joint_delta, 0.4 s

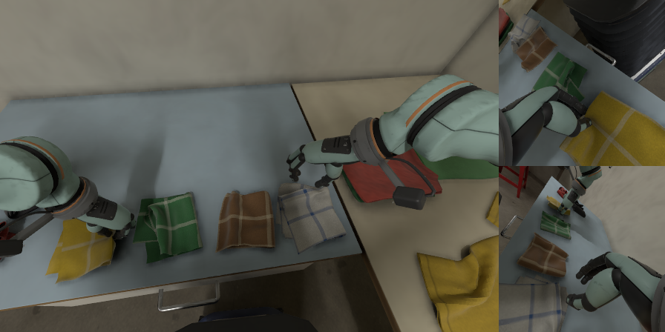R joints 72 84 -43 139 107 -67 33, 415 -140 244, 1 1 -100, 48 88 2, 29, tips 12 19 104, 18 61 105, 3 60 106. L joints 114 88 -109 138 110 -65 -1, 373 246 150, -3 46 -89, -5 89 46, 0, tips 14 -37 103, 18 -49 105, 3 -48 104. Torso joints 127. Base. Head -5 38. Camera 227 -8 566, 57 -7 -82, -8 -100 3

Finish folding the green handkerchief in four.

R500500500500500500500499t500501500i500500500m500500500 L469543519497522573405520t499513503i500494500m500493501 B500500500
